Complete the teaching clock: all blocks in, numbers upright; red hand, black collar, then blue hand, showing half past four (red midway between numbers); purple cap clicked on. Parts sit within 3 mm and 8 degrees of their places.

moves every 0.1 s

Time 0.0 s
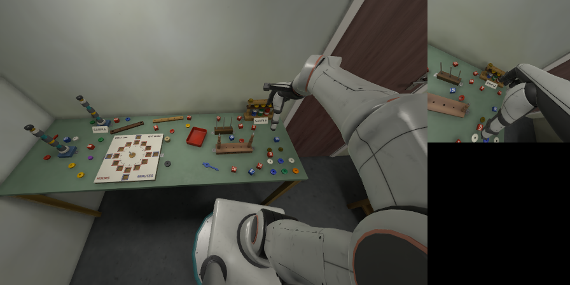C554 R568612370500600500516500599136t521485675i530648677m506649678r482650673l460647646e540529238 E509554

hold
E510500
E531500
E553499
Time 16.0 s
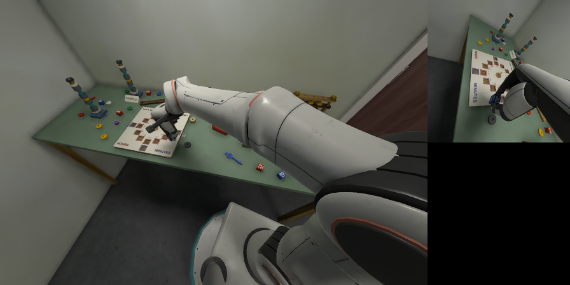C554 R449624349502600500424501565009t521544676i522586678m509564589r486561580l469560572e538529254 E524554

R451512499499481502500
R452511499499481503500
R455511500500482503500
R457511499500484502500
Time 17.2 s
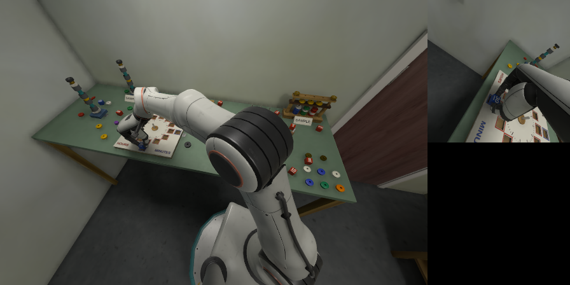C554 R412641348501600500402501520009t521544676i522586678m509564589r486561580l469560572e514543277 E524554

Rt503515496i502487496
hold
hold
hold
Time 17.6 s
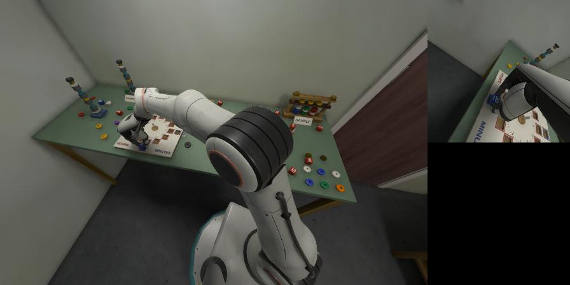C554 R412641349501600500402501521009t523545676i523586678m509564589r486561580l469560572e514543277 E524554

R501499499
hold
R501499500
R501499500
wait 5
R499501500
R496503500
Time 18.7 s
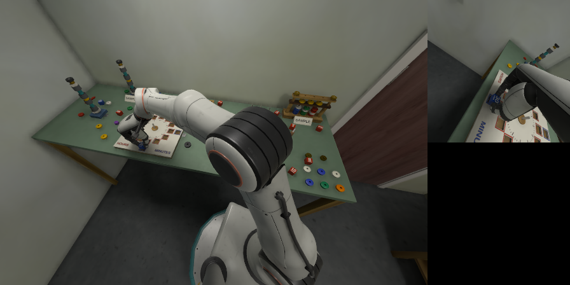C554 R412641349501600500402501521009t523545676i523586678m509564589r486561580l469560572e514543277 E524554

R497504500
R499504500
R501504500
R501504499
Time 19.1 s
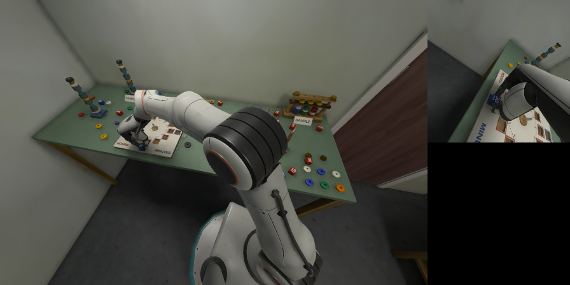C554 R411643349501600500402501521009t523545676i523586678m509564589r486561580l469560572e513544278 E524554

R501503499
R501503499
hold
R501500500
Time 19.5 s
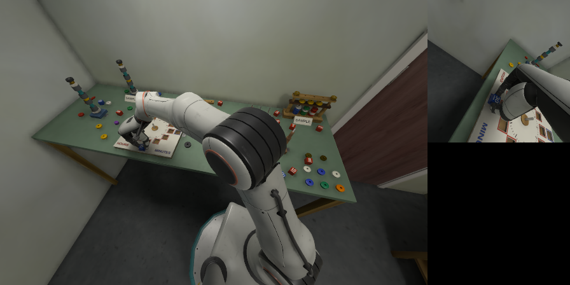C554 R411645349500600500402500521009t523545676i523586678m509564589r486561580l469560572e512545278 E524554

hold
hold
Rt500508498i500493498
R500498499t499500500i500499500
Rt500499500i500501500
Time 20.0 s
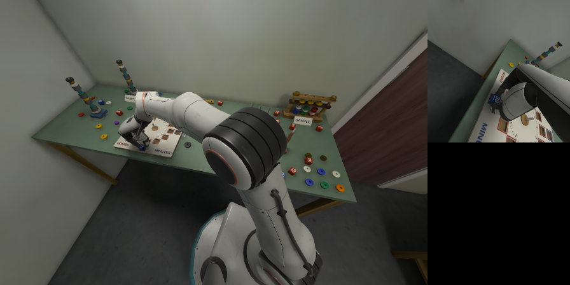C554 R411644349500600500402500521010t522544676i522587678m509564589r486561580l469560572e512545278 E524554

Rt500498500i500501500
R501499500t501498500i500502500
Rt501498500i500503500
Rt500492500i500509500m500498506r500497504l501498504
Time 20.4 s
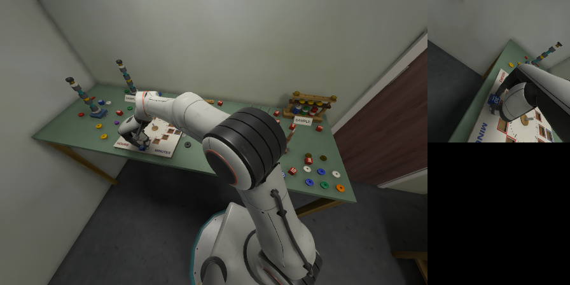C554 R411644349501600500402500521014t523541677i522589678m509564589r486561580l469560572e512545278 E524554

Rt499493500i499509500m500499506r500496505l500498504
Rm499498511r500497510l501497508
Rm499500506l500499505
Rm499501506r500499505l501500505
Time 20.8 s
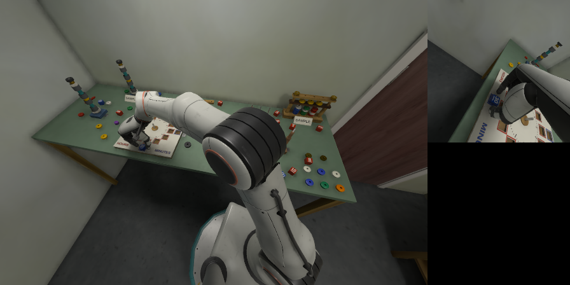C554 R411644349501600500402501521025t522535677i522599678m509562599r486557590l469556580e512545278 E524554

R501493499m500500503r500500503l500500502
R502483499m500500503r500500503l501500502
R511474498m500500503r500500503l500500502
R527472495500502500500m500500503
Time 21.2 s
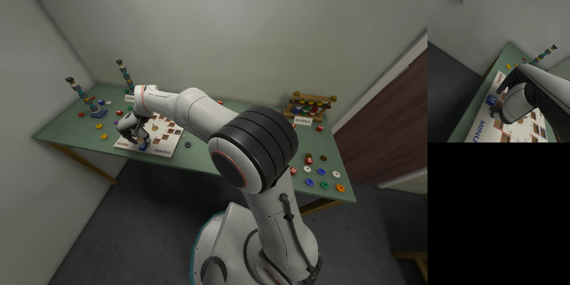C554 R413638349500600500402500521025t522534677i522599678m509562602r486557593l469556582e515542276 E524554

R540475493500504500500m500500503l500499502
R548480491500505500500l501499501
R552487490499504500500l501499501
R554493490499504499500
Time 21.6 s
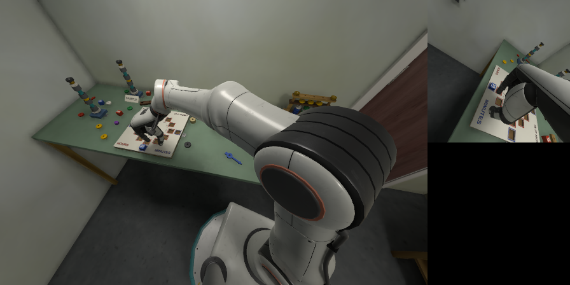C554 R432630345499600501404499527025t522534677i522599678m509562605r486557594l470556584e528533265 E524554

R554497490499505499500
R554499490499505499500
R554500490499505498500
R554501490499505498500
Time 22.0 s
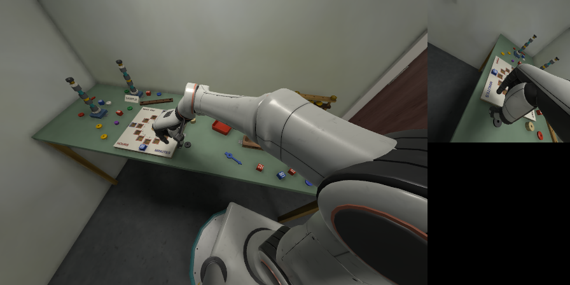C554 R457629341499600500406499535025t522534677i522599678m509562605r486557594l470555584e541529253 E524554

R554500490499505499500
R554500490499505499500
R553500490500505498500
R553500490500504498500
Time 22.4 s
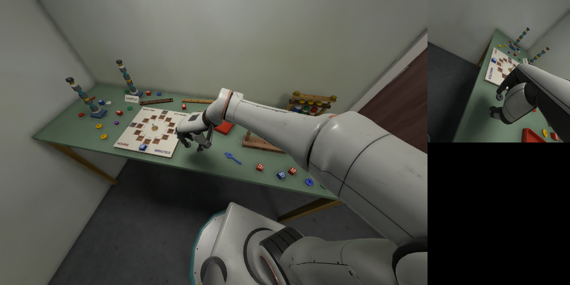C554 R480629337498600501409498542025t522534677i522599678m509562605r486557594l470555584e549527240 E524554

R554500490499504498500
R555500491499505498500
R553500491499505498500
R553500490499505498500
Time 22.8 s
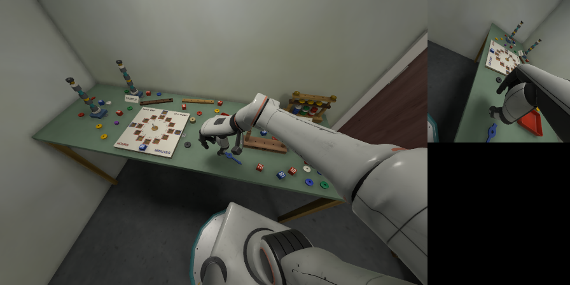C554 R503629333498600501413498549025t522534677i522599678m509562605r486557594l470555584e551528227 E524554

R554501490499505498500
R555501491499505498500
R555500491499505498500
R554500490499505498500
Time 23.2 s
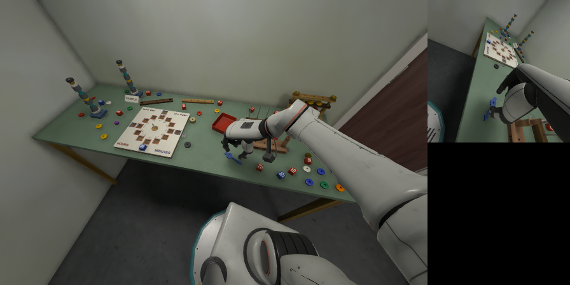C554 R526629329499600501417498556025t522534677i522599678m509562605r486557594l470555584e547530218 E524554

R554500490498504498500
R554501491498504498500
R554501492499505499500
R554500491499505499500
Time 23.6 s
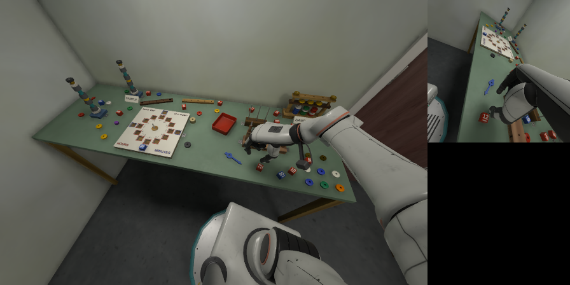C554 R549629325498600502421498561025t522534677i522599678m509562605r486557594l470555584e540531219 E524554

R554500490498505498500
R554501490498505498500
R553504491499505498500
R551507492499504498500
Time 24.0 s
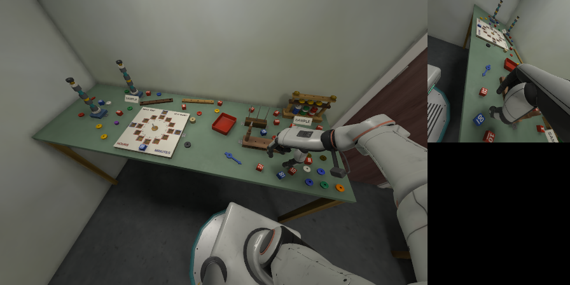C554 R571630321499600502426498567025t522534677i522599678m509562605r486557594l470555584e538529227 E524554

R544509493498504498500
R539510493498504499500
R533510494499503499500
R526511495
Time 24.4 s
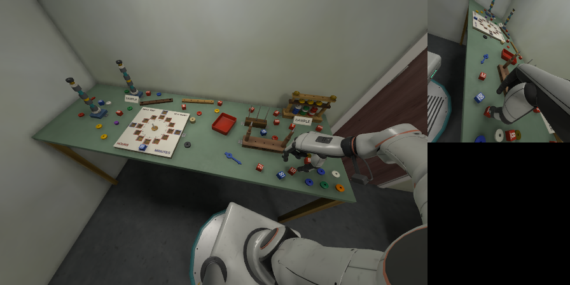C554 R587634318499600500429499571025t522534677i522599678m509562605r486557594l470555584e543528236 E524554

R519512497499501498500
R511512498
R506509499500501499500
hold
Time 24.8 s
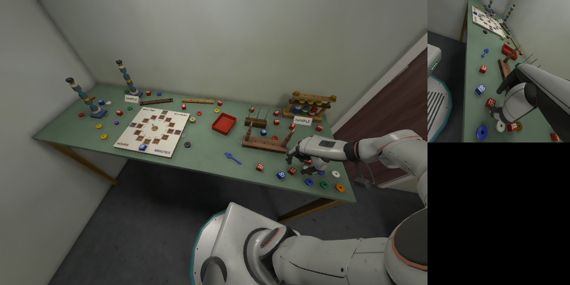C554 R591638317499600500430500572025t522534677i522599678m509562605r486557594l470555584e547527239 E524554

hold
hold
hold
hold
hold
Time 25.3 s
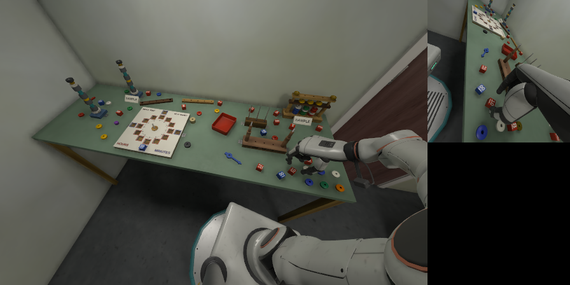C554 R591639317500600500430500572025t522534677i522599678m509562605r486557594l470555584e547527239 E524554

R501509500t500501500i500498500
R501518501t500505499i500494499m500500499r500500499l500500499
R501521501t500502500i500496500m500500501r500501500l500500501
R500516500t500503499i500496499m500500501l501500500
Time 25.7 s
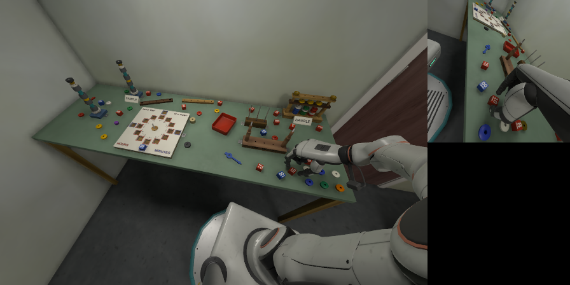C554 R592646318499600500430500572020t522537676i522595678m509561605r486557593l470555584e551527242 E524554

R500509499t500507499i501492498m500500498r500501497l501500498
Rt499500500i500498499m500501500r500499500l501500500
Rt500504499i500495499m500500498r500500499l500500499
Rt500496501i499505501m500500502r500500502l500500502
Rt500500501i499502501l500500501
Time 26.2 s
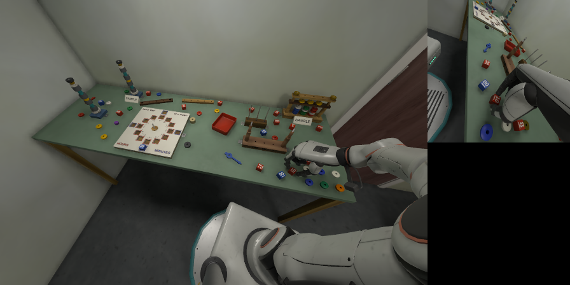C554 R592647317500600500430500572014t522541676i522591677m509562604r486557593l470555584e551527243 E524554

Rt499501501i499499501
Rt500504500i500497500
Rt500505500i500495500
Rt500505500i500495500
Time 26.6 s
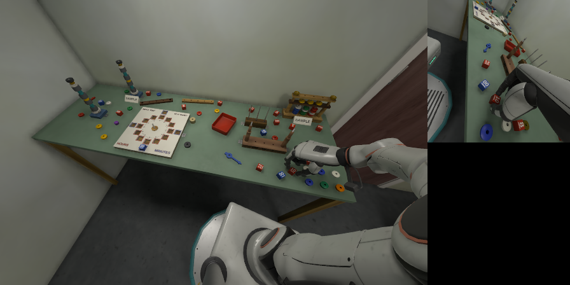C554 R592647317500600500430500572011t522543676i522590678m509561605r486557594l470555585e551527243 E524554

hold
Rt500499500i500499500
Rt500505498i501495498m500500499r500500499l500500499
Rt501511497i502489497m500500496r500500496l500500496
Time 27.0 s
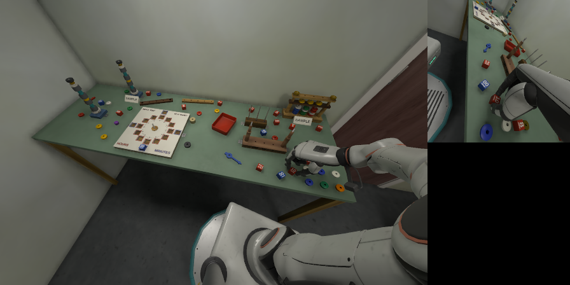C554 R592647317500600500430500572009t521544676i522588678m509562605r486557593l470555584e551527243 E524554

Rt501515496i502486496m500499495l501501496
Rm500500495r500500496l501501496
Rt501514496m500500495r500500496l501501496
Ri502487496m500500495r500500496
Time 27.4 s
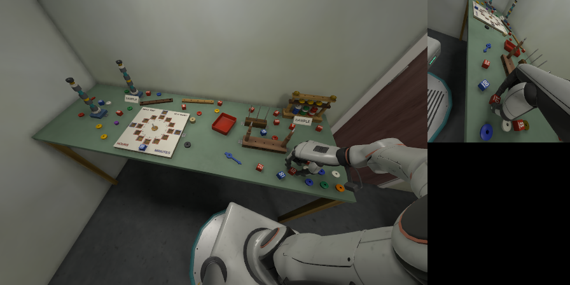C554 R592647317500600500430500572008t521545676i522587678m509562599r486557588l470557579e551527243 E524554

Rm500500496r500501496l500501497
R500498500m500500496r499501496l500501497
R499491500m500500496r499501496l500501497
R498481501
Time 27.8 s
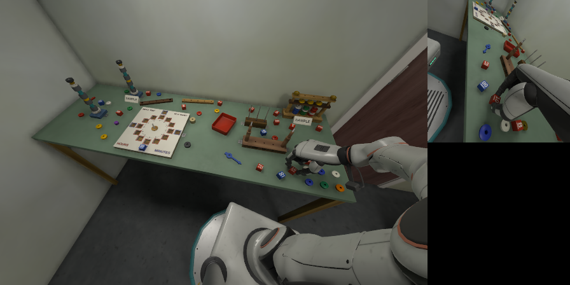C554 R591645318500600500430500572008t521545676i522587678m510562593r486558583l469558575e551527242 E524554

R493470505500499500500t502514496m500501496r500501497l500501497
R487463511500498500500
R481464516500497500500
R476469520500496501500m500502498r500502499l500501499
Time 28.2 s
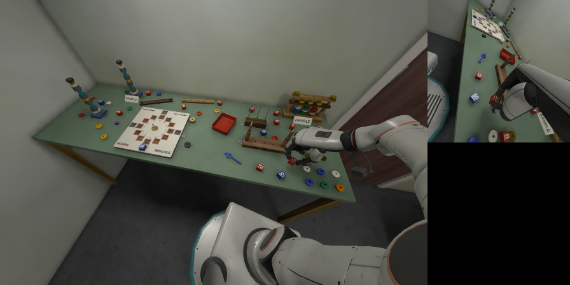C554 R585630323501600500428500569008t522545676i522587678m510563590r486559580l469559573e545528237 E524554

R476473520500496501500
R479477517500497501500
R483481514500497501500r499501499
R486484512
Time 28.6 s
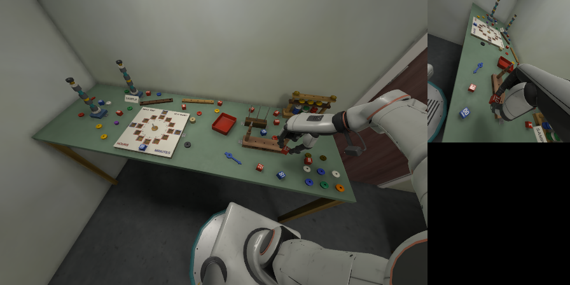C554 R576620330501600499424501565009t522545676i522587678m510565589r486561580l469560572e544528234 E524554

R489488509501499501500
R492491506501499501500
R496495503
hold
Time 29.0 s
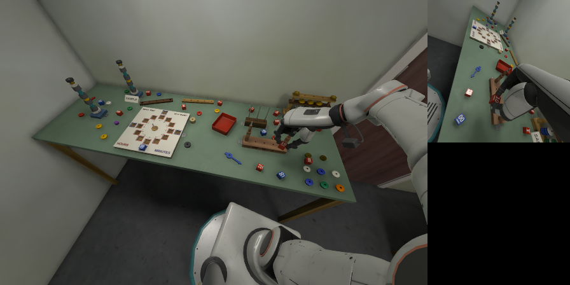C554 R573617333500600500424500565009t522545676i522587678m510565589r485561579l468560572e544528234 E524554

R501500499500500500500
hold
hold
R500500500
B500505502
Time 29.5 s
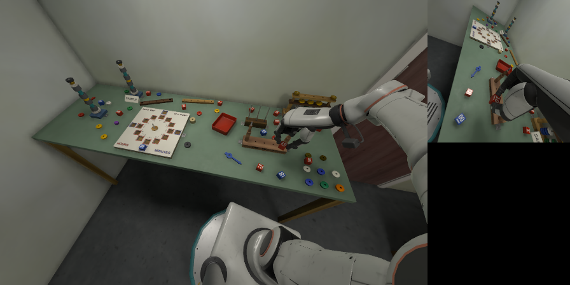C554 R573617333500600500424500565009t522545676i522587678m510565589r485561579l468560572e544528234 E524554

B500515505
B500526508
B499536511
B499545515
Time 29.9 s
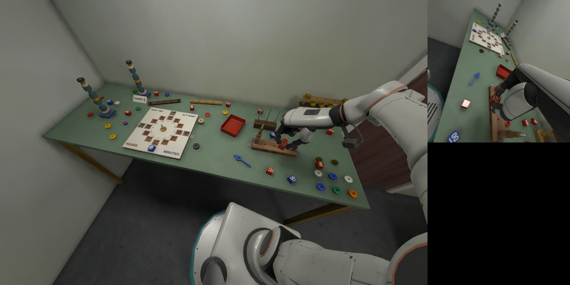C554 R573618333500600500424500565009t522545676i522587678m510565589r485561579l468560572e546528233 E524554

B499553518
B499558519
B498562520
B498566522
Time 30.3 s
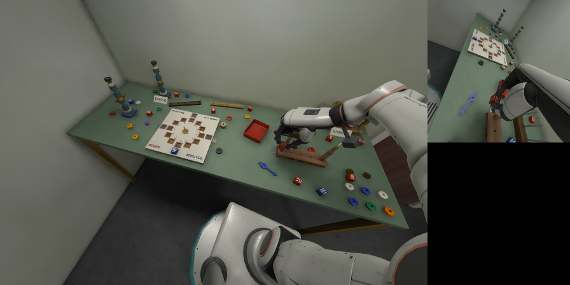C554 R573617333500600500424500565009t522545676i522587678m510565589r485561579l468560572e547528233 E524554

B498568523
B498567522
B498563521
B498560520
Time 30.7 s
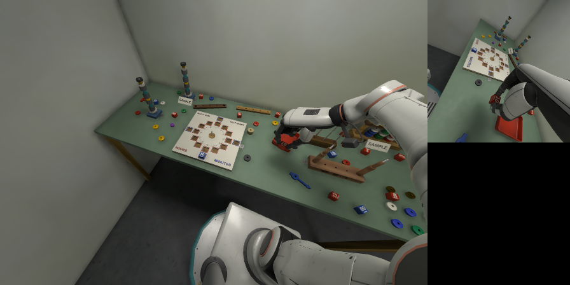C554 R573617333500600500424500565009t522545676i522587678m510565589r485561579l468560572e544528234 E524554

B499555518
B499549516
B499540514
B499530510
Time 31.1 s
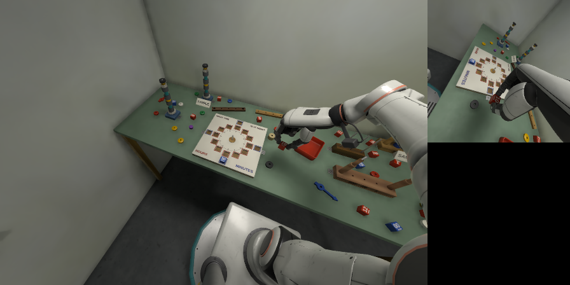C554 R574617333501600500424501565009t522545676i522587678m510565589r485561579l468560572e546528233 E524554

B500520507
B500510503
hold
hold
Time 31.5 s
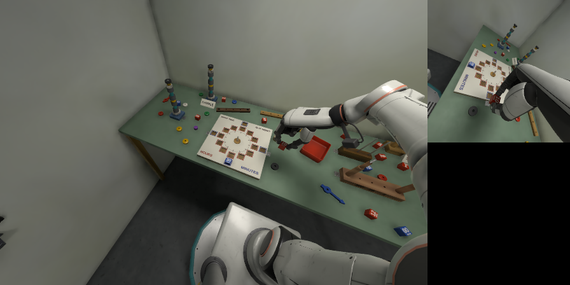C554 R574617333500600500424500565009t522545676i522587678m510565589r485561579l468560572e544528234 E524554

hold
hold
E496499
E476496
E447491
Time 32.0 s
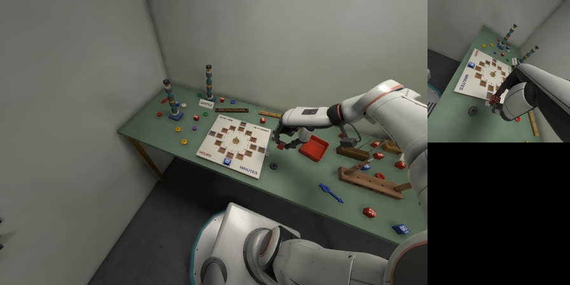C554 R571618335500600500422500563009t522545676i522587678m510565589r485561579l468560572e544528235 E522554

E422487
E415486
E430489
hold
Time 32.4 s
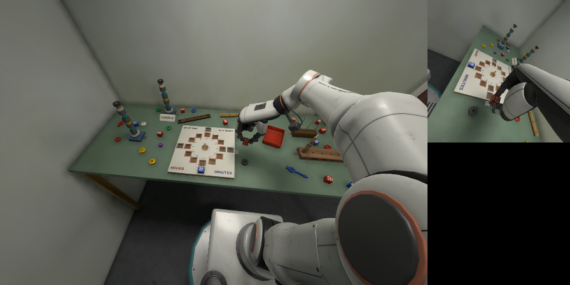C551 R533619351500600500406500534009t522545676i522587678m510565589r485561579l468560572e540529248 E504551

hold
hold
hold
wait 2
Rr501500500
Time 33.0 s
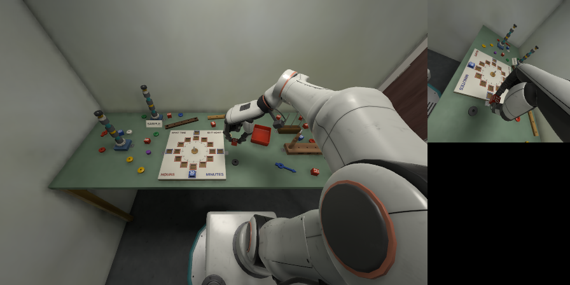C550 R525619352500600500404500528009t522545676i522587678m510565589r485561579l468560572e538529250 E500550

R496500501t503514497r501501500
R486502504500498500500r501501500
R473504507500496500500t502514496r499501500
R460506511500495500500
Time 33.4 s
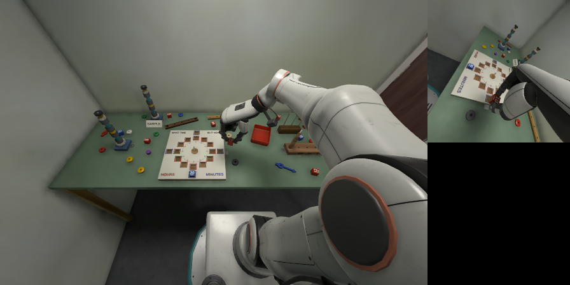C550 R518620354500600500403500525009t523545677i522587678m510565589r486561580l469560572e539529252 E500550

R451508513500495500500
R449508514501495501500
R449508514501494501500
R449507514501494502500
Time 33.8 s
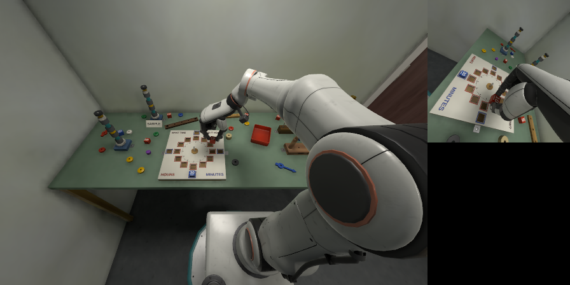C550 R497624360502600499401502517009t523546676i522587678m510565589r486561580l469560572e539529262 E500550

R447508514501494502500
R449509514502494502500
R449510514502494502500
R453512513501495502500
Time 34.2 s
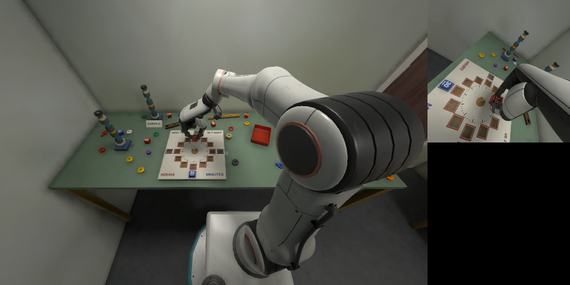C550 R474628366502600499400502507009t523546676i522587678m510565589r486561580l469560572e535531276 E500550

R457513512501495502500
R463514510501496502500
R472515507501497502500
R482518505
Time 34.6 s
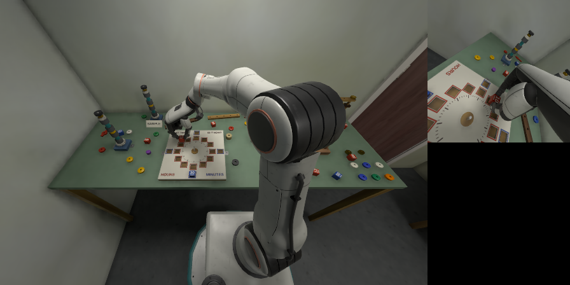C550 R458635371501600499400501501009t523546676i522587678m510565589r486561580l469560572e528535287 E500550

R490518503501499501500
R496515501
R500510499
R501504499
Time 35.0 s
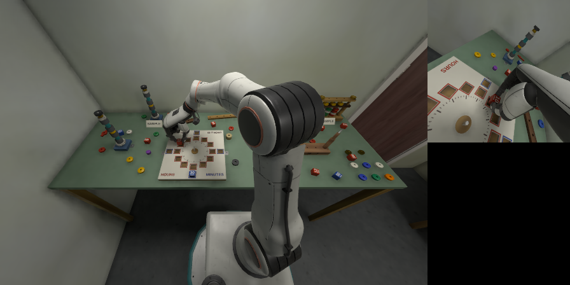C550 R455642372501600499400501500009t523546676i522587678m510565589r486561580l469560572e526536290 E500550

R501500499501500501500
Rt500514496i502486496
hold
R501498500
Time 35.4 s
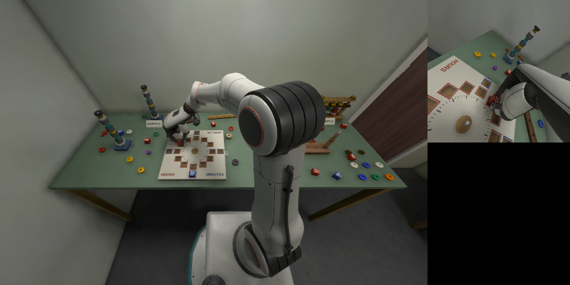C550 R455642372500600500400500500009t522546676i522587678m510565589r486561580l469560572e526536290 E500550

hold
hold
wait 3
R502501499
R503504498
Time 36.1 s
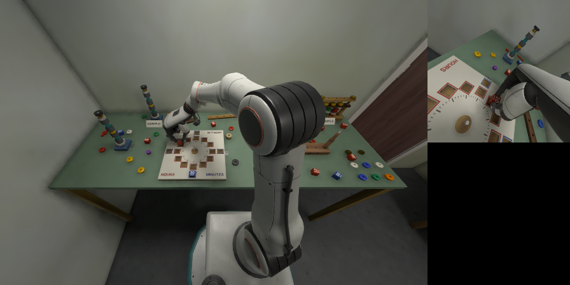C550 R455642372500600500400500500009t522546676i522587678m510565589r486561580l469560572e526536290 E500550

R502504499
R501503499
R501503499
R501503499
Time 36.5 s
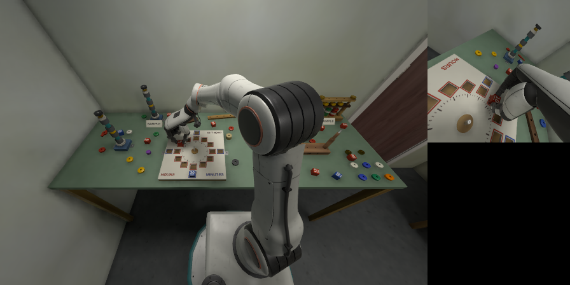C550 R455644372500600500400500500009t522546676i522587678m510565589r486561580l469560572e526537291 E500550

R501503499
R501503499
R501502499
hold
